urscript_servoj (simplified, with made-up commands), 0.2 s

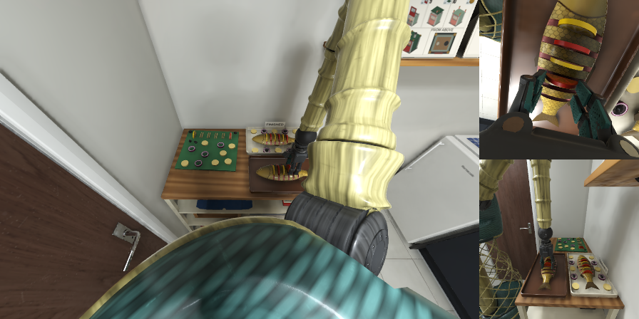R joints 145 41 -43 128 -12 0 -94, 333 -612 76, 1 0 -100, 76 -65 1, 56. Torso joints 826. Base. Head -40 51. Camera 109 -51 790, 49 -41 -77, -65 -76 0
servoj([2.5328, 0.7130, -0.7473, 2.2369, -0.2025, 0.0034, -1.6381])
rq_move(127)
set_torso([0.826])
set_base([0.000, 0.000, 0.0000])
set_head([-0.7025, 0.8814])

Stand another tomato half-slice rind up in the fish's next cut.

servoj([2.5097, 0.7225, -0.7311, 2.2285, -0.2022, 0.0140, -1.6342])
rq_move(129)
set_base([0.000, 0.000, 0.0006])
